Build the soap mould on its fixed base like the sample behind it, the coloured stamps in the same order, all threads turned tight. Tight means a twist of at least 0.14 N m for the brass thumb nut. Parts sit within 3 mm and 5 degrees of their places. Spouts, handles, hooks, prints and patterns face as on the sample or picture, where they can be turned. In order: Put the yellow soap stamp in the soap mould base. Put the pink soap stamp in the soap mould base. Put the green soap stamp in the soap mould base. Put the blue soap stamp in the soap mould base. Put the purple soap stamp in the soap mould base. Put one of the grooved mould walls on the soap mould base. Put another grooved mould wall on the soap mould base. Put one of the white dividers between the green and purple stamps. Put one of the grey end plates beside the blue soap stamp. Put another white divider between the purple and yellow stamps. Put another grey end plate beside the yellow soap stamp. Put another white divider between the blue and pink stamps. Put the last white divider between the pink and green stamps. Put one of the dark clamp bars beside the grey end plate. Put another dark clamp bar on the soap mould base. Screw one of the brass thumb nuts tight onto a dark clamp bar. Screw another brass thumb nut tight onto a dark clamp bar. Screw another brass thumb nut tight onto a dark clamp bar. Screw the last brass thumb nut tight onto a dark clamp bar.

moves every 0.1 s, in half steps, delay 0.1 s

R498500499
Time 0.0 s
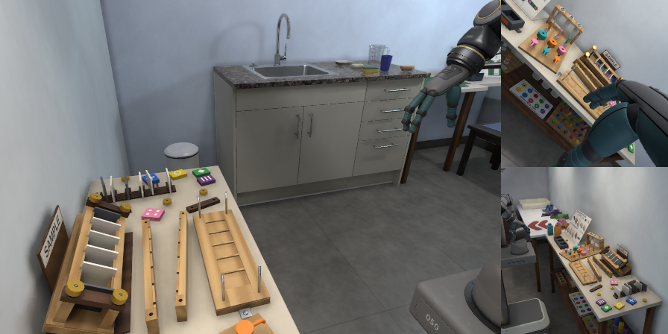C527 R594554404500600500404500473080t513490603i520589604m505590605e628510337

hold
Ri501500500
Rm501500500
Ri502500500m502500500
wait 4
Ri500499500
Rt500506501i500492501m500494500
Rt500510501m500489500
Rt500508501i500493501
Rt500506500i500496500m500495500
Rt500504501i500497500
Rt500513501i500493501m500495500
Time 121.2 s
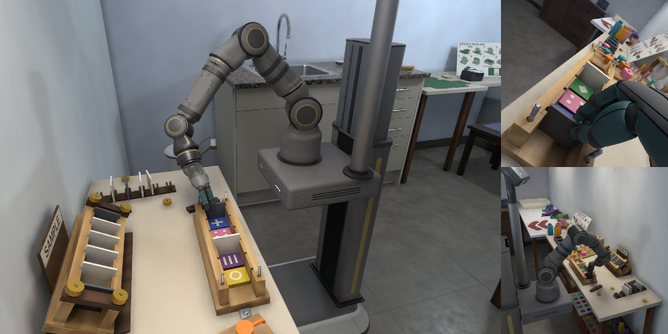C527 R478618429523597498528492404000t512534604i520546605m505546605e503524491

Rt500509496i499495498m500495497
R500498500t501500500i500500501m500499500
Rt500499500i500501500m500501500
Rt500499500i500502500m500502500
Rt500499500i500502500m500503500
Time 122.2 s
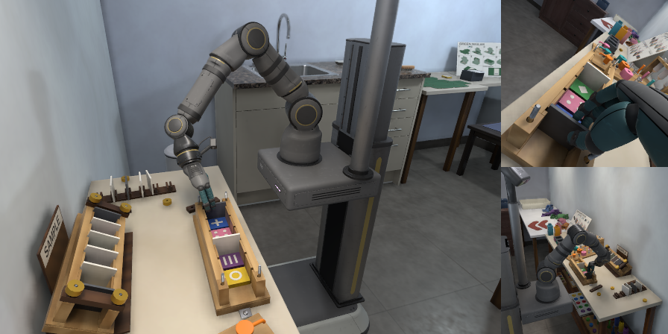C527 R478618429523597498528492404014t512526605i520553605m505553605e503524491

R499488502t500498500i500502500m501502500
R499470502t500498500
R492444506500504500500
R480420510502512501500m500501500
R452418521506526502500
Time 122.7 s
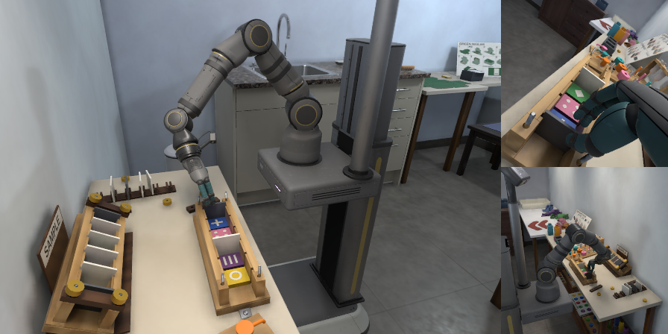C527 R477611430522597498525492404018t512524604i520555605m506555605e507520492

R420434535509544505500
R394458548512558508500
R379476555514566509500
R376488558514570509500
R373496559511570510500
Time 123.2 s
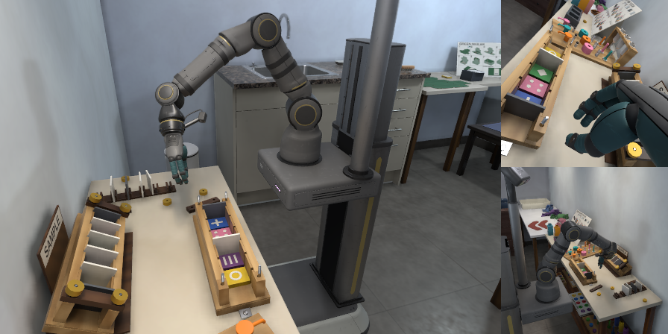C527 R456602439517599498487501401019t512524604i520555605m505555605e511518494

R373500559511570510500
R373504559511570512500
R374508557509572512500
R374514555509572512500
R374518555507572511500
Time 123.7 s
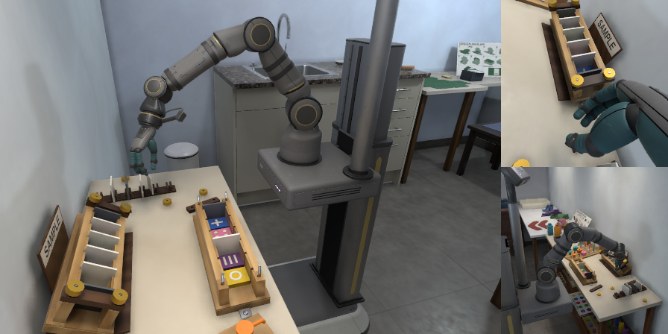C527 R430603451509600499440505420019t512524604i520555605m505555605e507521493

R374524555506570513500
R380532553504568512500
R387540549504564512500
R408546540503552510500
R435546528502536507500
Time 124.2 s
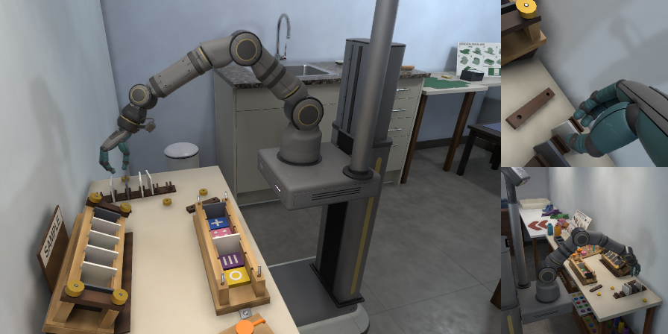C527 R405609461502600499410502457019t512524604i520555605m505555605e498530487

R462538516502522505500
R483524507
R495512502501504503500
hold
hold
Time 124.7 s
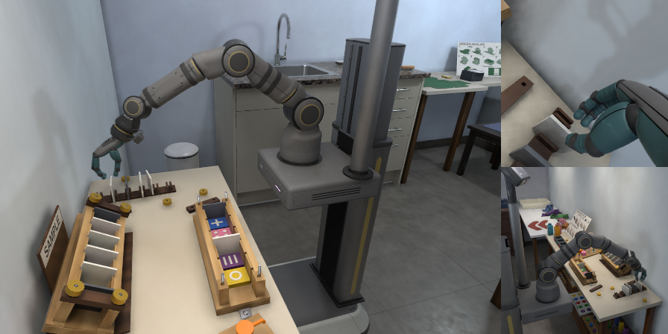C527 R401614463500600500406500466019t512524604i520555605m505555605e495534484

hold
R500516500t500503500i500497500m500497500
R500534500t500505500i500495500m500495500
R499542502t500505500
R499536502t500505500i500495500m500495500
R499520502t500505500i500495500m500495500
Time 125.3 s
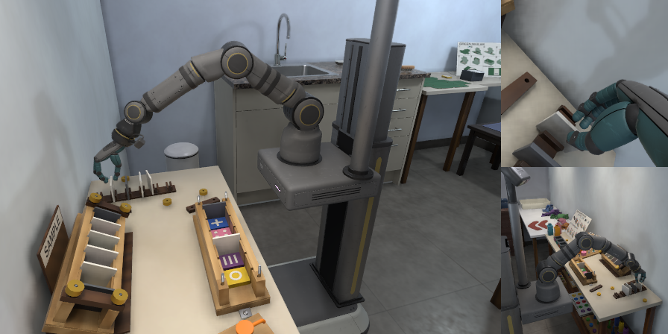C527 R401619463500600500406500466010t513528605i520551605m505551605e493536485

Ri500495500m500495500
Rt500505500i500494500m500495500
Rt500502500i500494500m500495500
Rt501507497i499497498m500497498
Rt502515493i498494496m499495496
